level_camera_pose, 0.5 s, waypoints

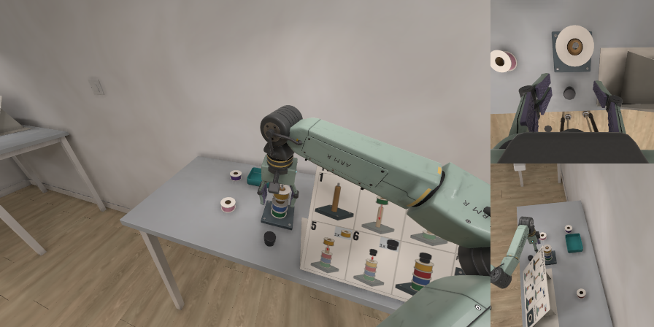R 99 350 387, 9 98 16, 94 -3 -33, 74. Base. Camera 484, 0 50 87, 100 0 0
R525587347509598516594497467074 B500500500

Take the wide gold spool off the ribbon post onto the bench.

R531588362515595527588500452074
